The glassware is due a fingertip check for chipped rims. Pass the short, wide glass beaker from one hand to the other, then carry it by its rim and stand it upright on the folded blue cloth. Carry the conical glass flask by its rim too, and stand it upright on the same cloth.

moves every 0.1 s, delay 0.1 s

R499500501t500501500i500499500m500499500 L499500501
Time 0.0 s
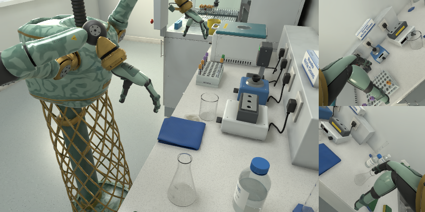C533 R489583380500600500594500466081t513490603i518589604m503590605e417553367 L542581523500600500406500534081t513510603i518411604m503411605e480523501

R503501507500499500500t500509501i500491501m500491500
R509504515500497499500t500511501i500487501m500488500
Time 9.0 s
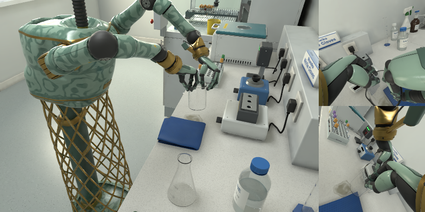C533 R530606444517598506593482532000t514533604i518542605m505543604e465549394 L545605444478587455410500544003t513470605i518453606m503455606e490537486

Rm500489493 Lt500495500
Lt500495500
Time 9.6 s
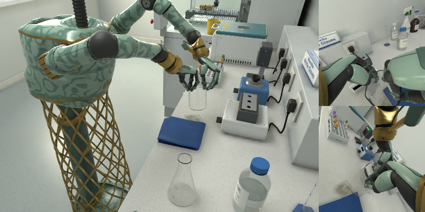C533 R530606444517598506593482532000t515533604i518542605m505543604e465549394 L545605444478587455410500544000t514465604i518454604m504456605e490537486

Rt499500500i500499500m498500500 Lt504469480i498521489
Rt499498500i500501500m498501500
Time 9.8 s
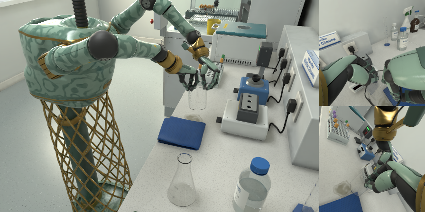C533 R530606444517598506593482532000t514532604i519542606m503543605e465549394 L545606444478587455410500544000t514465604i518454604m503456605e490537486

Rt499498500i499502500m499503500 Lm502512493
Rt500498499i500504500m499504499
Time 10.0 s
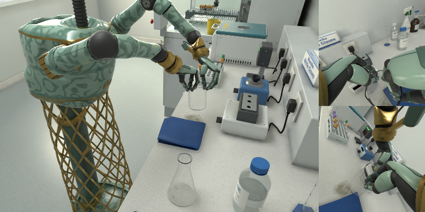C533 R530606444517598506593482532001t513529605i518542606m503545605e465549394 L545606444478587455410500544000t514465604i518455604m502457605e490537486

Rt500494500i499512500m499508500
Rt500492500i499516499m500508501
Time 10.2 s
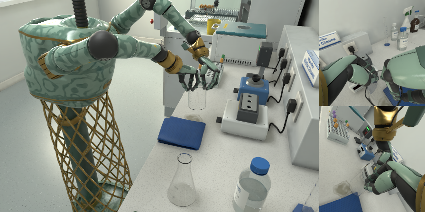C533 R530606444517598506593482532006t513528604i518545606m502548604e465549394 L545606444478587455410500544000t514465604i518455604m502457604e490537486

Rt500495500i499515499m501506501
Rt500499500i500505499
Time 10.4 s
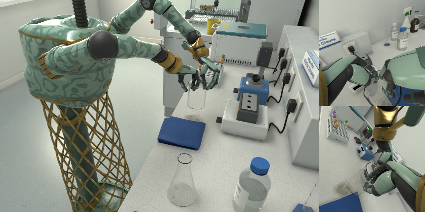C533 R530606444517598506593482532019t513523604i517556605m502553605e465549394 L545605444478587455410500544000t514465604i518454604m502457604e490537486

Ri500499500m501502500
hold
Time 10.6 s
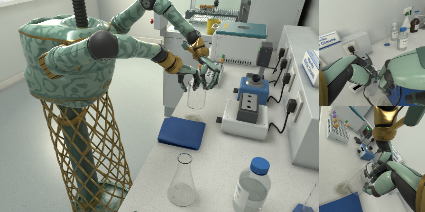C533 R530606444517598506593482532019t513523604i518556605m503554605e465549394 L545605444478587455410500544000t514465604i518454604m502457604e490537486

hold
R497494500
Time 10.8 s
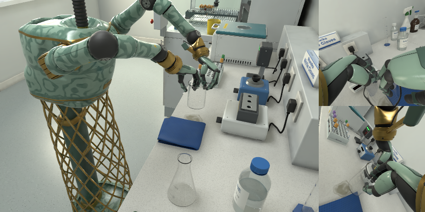C533 R530606444517598506593482532019t513524604i517555605m503555605e465549394 L545605444478587455410500544000t514465604i518454604m502457604e490537486

R496482499
R495476491499500501500 Lt503469481
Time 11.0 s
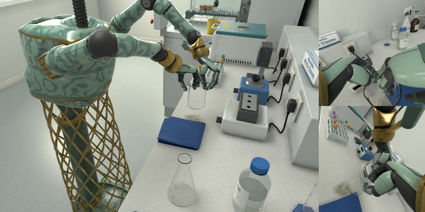C533 R530602443517598506593482532019t513524604i517555605m503555605e464547394 L545606444478587455410500544000t514465604i518454604m502457604e490537486

R494478476499501502500
R493484462500503502500 L492501497
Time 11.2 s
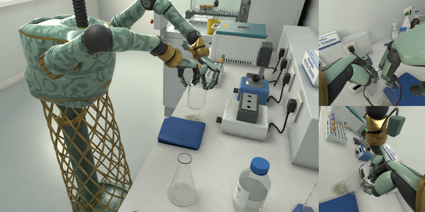C533 R529597439516599505594484531019t513524604i517555605m503555605e461544391 L545605445478587455410500544000t513465604i518454604m502457604e490537486

R493492452500504502500e483507473 L482505491
R494496447499503503500e483512473 L472508484e495496498
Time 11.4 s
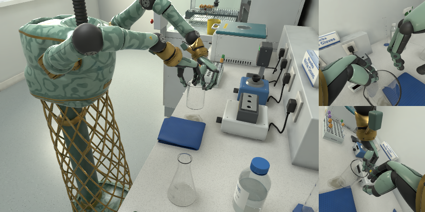C533 R528595428514599505595485528019t513524604i517555605m503555605e456545385 L542606443478587455410500544000t513465604i518454604m502457604e489536485

R494497446499503504500e484513478 L465510480e494496498
R494497447499504503500e485513481 L463512481e494498495
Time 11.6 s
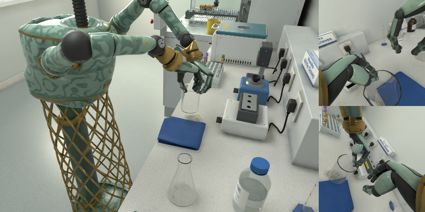C533 R527595416511599504596488526019t513524604i517555605m503555605e452547380 L535609438479587455410500543000t513465604i518454604m502457604e487534485

R494497448498504503500e487512484 L464514483e495501490
R495497449498504503500e491512488 L473516488e498506488
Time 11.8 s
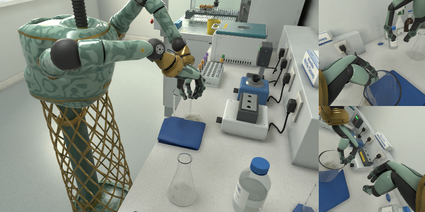C533 R525594403509600503597490523019t513524604i517555605m503555605e448550375 L527612433479587455410500543000t513465604i518454604m502457604e485533483

R495497450498504503500e494511491 L485517495e504510491
R496497450498504503500e497510494 L493517499e509512495
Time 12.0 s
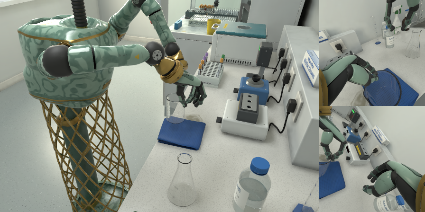C533 R524593392507600502598493521019t513524604i517555605m503555605e445552373 L524615432479587455410501543000t513465604i518454604m502457604e485535480

R496497450498503504500e501509497 L497515502e510512496
R495497450498503503500e505509499 L499511502e508510498
